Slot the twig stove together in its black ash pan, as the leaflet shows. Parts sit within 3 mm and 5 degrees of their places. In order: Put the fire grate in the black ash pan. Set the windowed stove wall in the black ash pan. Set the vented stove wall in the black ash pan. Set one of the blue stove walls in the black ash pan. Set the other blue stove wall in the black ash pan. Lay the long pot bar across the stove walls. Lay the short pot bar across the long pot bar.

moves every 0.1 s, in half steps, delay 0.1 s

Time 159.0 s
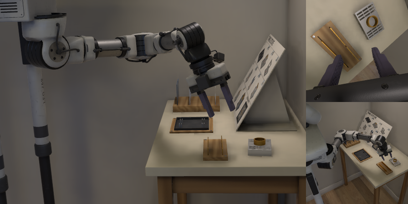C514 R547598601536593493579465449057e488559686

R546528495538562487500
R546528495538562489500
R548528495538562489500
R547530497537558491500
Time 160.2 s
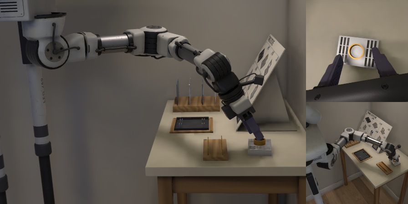C514 R570614600548587508516500401057e498553673

R509510504
R517520504
R517524504502498500500
R515522505
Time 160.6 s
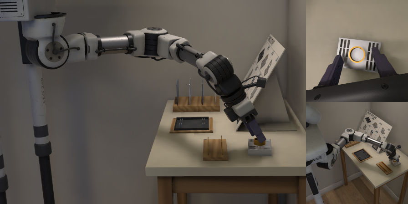C514 R572616601548587508517500401057e498554673

R509514504
hold
hold
R500498498500500500460
R500500498500500500460
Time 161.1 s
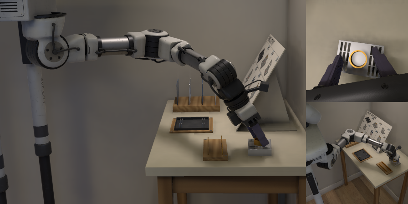C514 R574619602549587509517501402057e498556672

R500500500500500500460
hold
R500500500500500500460
R500500500500500500490
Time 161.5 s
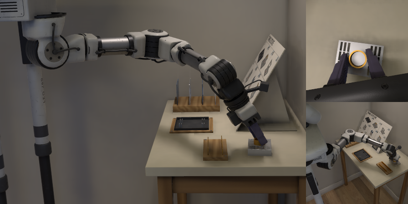C514 R574619602549587509517501402032e498556672

R500500500500500500490
R500500500500500500490
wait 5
R499476502
R496454509
R483442531
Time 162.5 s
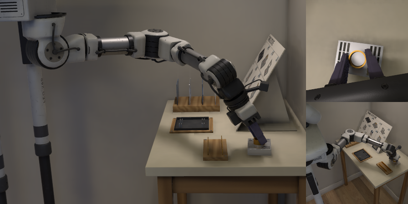C514 R574617602548587509517501402032e498555672

R469444553500498500500
R456460574500496500500e455468568
R447480587500496500500
R442496594500496500500
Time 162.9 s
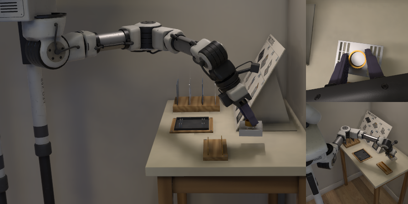C514 R567606612549587510518500402032e492549682

R444500594
R444504594500496502500
R442506594
R442506594500496500500e409492567
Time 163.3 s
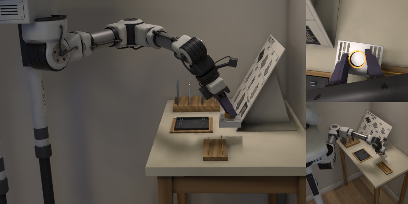C514 R555606631549587511521501402032e476548699

R442504594500496500500
R444504592500496500500
R444506592
R446506591500496500500
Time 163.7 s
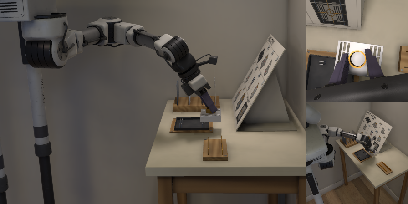C514 R542607651548587512523501403032e455547712

R448508584
R462518563
R476524537500498502500
R490518517
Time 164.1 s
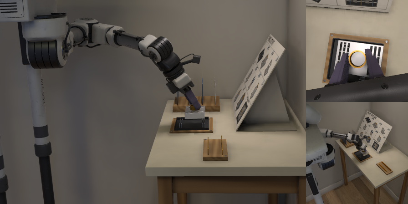C514 R531610668548587513525500403032e435547718

hold
hold
hold
R499504502
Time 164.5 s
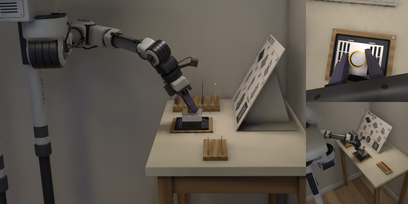C514 R529612670547587513526501403032e433548719

R499510502
R498514500
R498514500
R500514500
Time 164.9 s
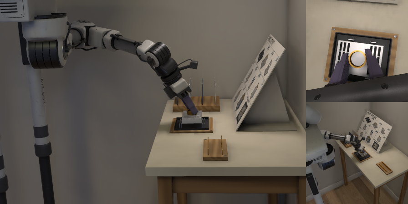C514 R529614670547587513526501403032e432549719

R500516500
R500516500
R500514500
R500508500
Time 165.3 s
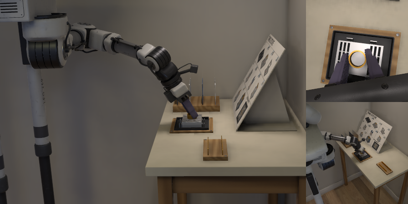C514 R529618671547587514526501403032e433551719

hold
hold
R500500498500500500517
hold
hold
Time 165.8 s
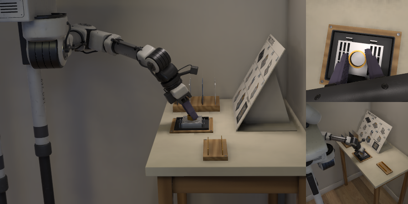C514 R529619670547587514526501403032e433552719

hold
hold
hold
R500498502
R499478502
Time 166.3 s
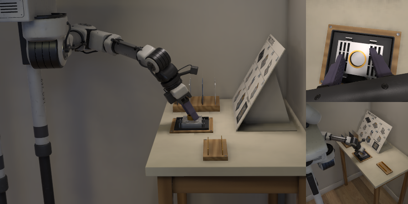C514 R529619670547587514526501403049e433552719

R499456506500496500473
R502446533500482500500
R504448561500468500500
R506458583500456500500
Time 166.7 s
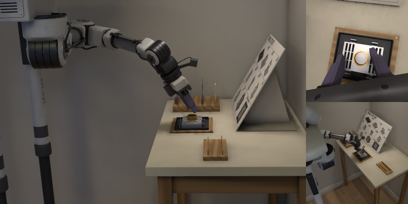C514 R529611673546587516531501405049e431548719

R506470593500448500500
R506476595500444502500e502480500
R504478594500444502500e508482498
R504478592500446500500e513484495
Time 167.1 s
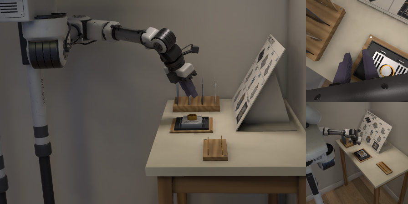C514 R529603692538587531563500422022e430544719

R503480590502446500500
R501478590502446500500
R501478590500444500500
R502480592500446502500
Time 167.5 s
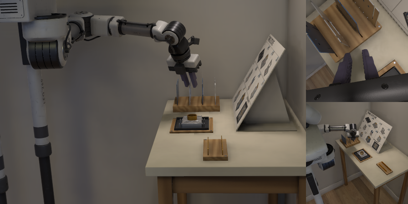C514 R529598711523587543588500453022e433541718

R503486588500450502500e527490493
R502498569502464500500
R501510549502478500500
R502510524
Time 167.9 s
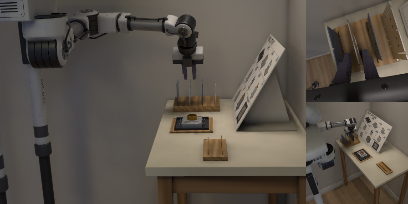C514 R529595729506587548599501487022e438540717

hold
R500500500
hold
R499504502
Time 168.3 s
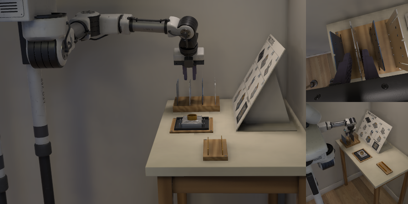C514 R529597732504587549600501491022e438541717

R500520508
R500536516500498500500
R501542522
R503538520500500498500
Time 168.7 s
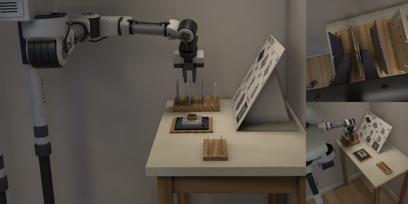C514 R529601734504587549600501492022e438543717

R501524512
hold
hold
R500500498500500500478
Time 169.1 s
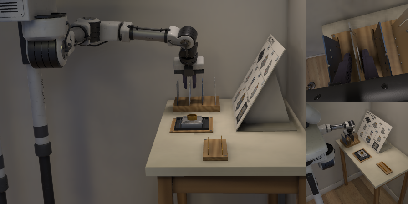C514 R529606737504587549600500492022e438546717

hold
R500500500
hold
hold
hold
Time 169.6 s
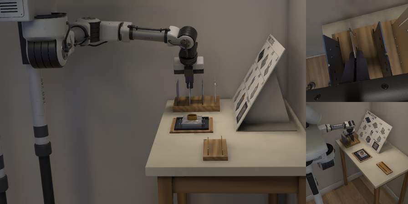C514 R529606737504587549600500492002e438546717

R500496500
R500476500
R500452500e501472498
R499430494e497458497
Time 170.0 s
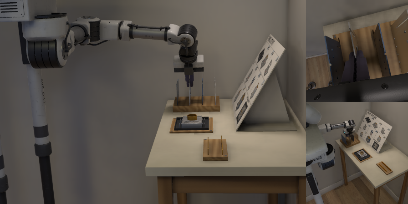C514 R529603737504587549600500492002e438546717

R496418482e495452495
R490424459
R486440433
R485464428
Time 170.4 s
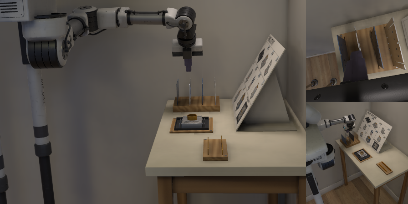C514 R528587731505587549600500491000e437537717

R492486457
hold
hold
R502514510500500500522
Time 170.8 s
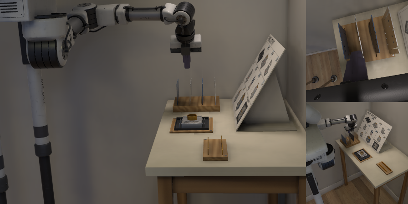C514 R527584723504587549600500491000e437534716

R507528521
R510542533
R510548535
R507544529
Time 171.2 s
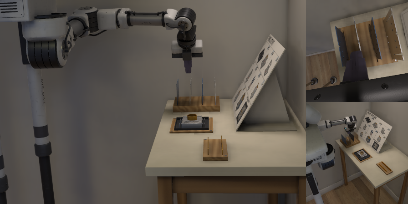C514 R528590728504587549600500492006e437537717

R505532519
R503516512500500500500
hold
hold
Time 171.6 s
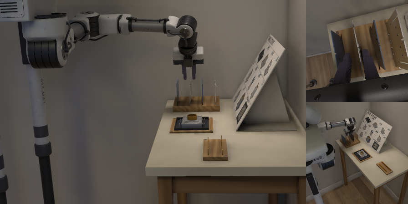C514 R529596732504587549600500492022e438541717

hold
R501512506
R501526512
R502534518
R503534520e498510500
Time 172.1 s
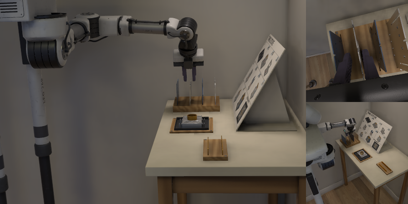C514 R529599733504587548600500492022e438543717

R502532516
R501526512
R502514508
hold
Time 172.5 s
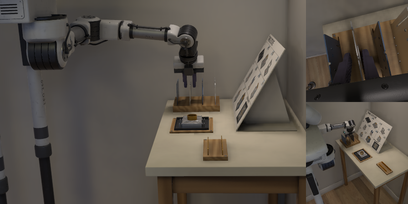C514 R529605737504587549600500492022e438546717

hold
R498500500500500500478
hold
R500500500
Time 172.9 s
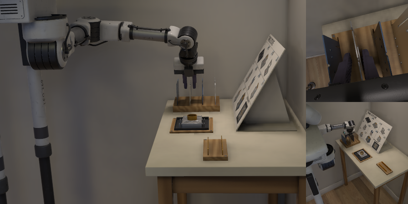C514 R529606737504587549600500492022e438546717

hold
hold
hold
R500496500
R500476500
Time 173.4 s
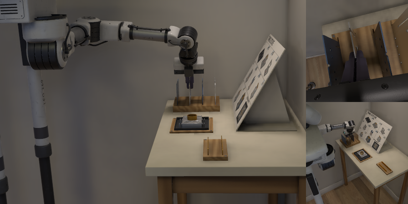C514 R529606737504587549600500492002e438546717

R500450500
R498428492
R496418482
R490424459e495454495
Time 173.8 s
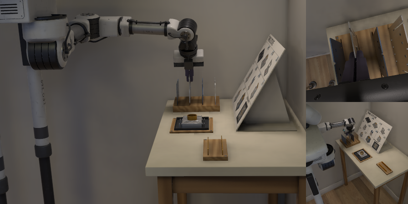C514 R529597736504587548600500492002e438542717

R486440433
R483460412
R480478398
R478488392e517482492
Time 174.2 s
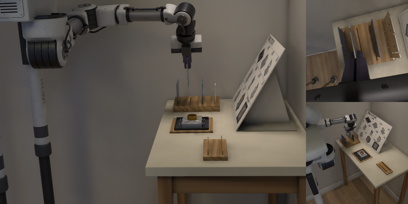C514 R527584723504587549600500491002e437534716

R478494390e520464487
R478498390e524454482
R476506391e533468482
R476518393e541490484
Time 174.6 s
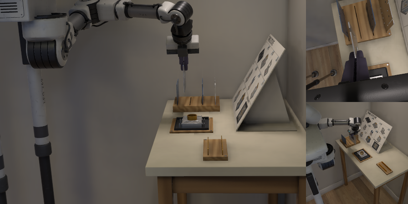C514 R523582700504587549600500491002e441528713

R479530396e550506484
R482552410e554522485
R485568428e548512484
R490566457e533494484
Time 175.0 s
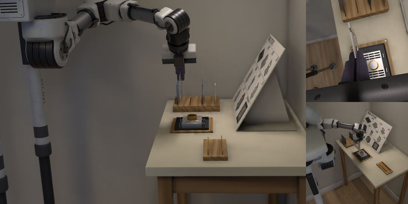C514 R519589678504587549600500492002e451528710

R495552481e520496489
R499528494
R500510498
hold
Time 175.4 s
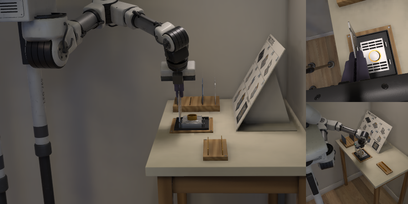C514 R518600673504587549600500492002e456528708

hold
R501502498
R501506498
R501510498
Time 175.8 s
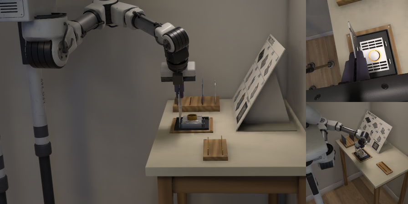C514 R518600672504587549600500492002e456529708

R500514500
R500516500
R500518500500502500500
R500518498
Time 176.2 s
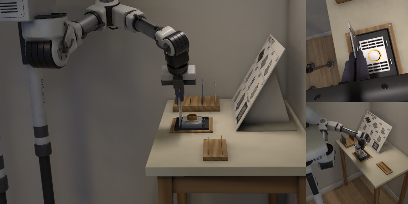C514 R518604672504587549600500492002e457530708

R500516498
R500510500
R500504500
hold
